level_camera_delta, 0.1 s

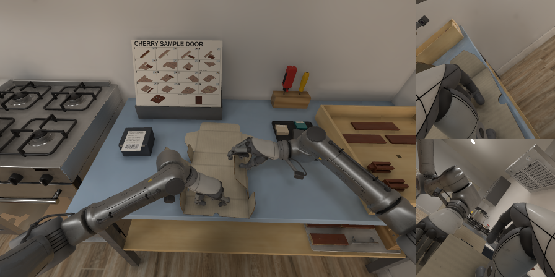R 93 544 431, -70 72 5, -71 -70 6, 25, tips 15 22 122, 17 80 123, 7 47 80, -11 43 72. L 14 661 335, 9 100 -1, -99 9 7, 26, tips 15 -22 122, 17 -81 123, 6 -47 80, -11 -43 71. Base. Camera 670, 0 70 71, 100 0 0

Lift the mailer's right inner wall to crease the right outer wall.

R529498498499500489500t500500500i500500500m500500500r500500500 L500504499500500499501t500501501i500500500m500500499r500500500 B500500500
